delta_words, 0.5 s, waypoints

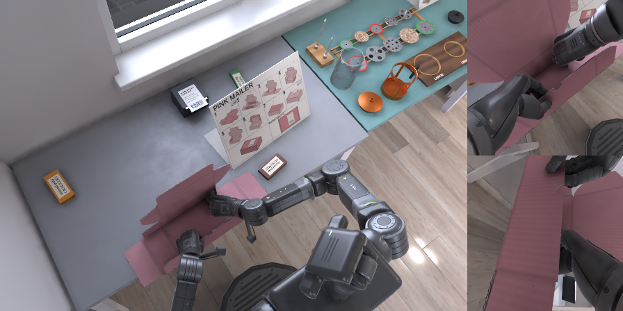R 8 1409 503, -11 80 59, -99 -2 -16, 0, tips 12 45 121, 16 56 125, 4 57 124, -12 58 121, -30 57 110. L -51 1372 342, 23 97 10, 37 1 -93, 0, tips 20 -45 121, 22 -57 125, 5 -53 123, -11 -50 120, -28 -54 109. Base. Camera 1428, 4 89 45, 100 -5 0

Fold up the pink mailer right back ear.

R right 3 down 7 away 4 tipnear 1t508527485i504483492m501492496r501497499l503496499 L right 3 down 3 tipaway 0t496477488i497523489m500505498r500502499l500500500 B500500500
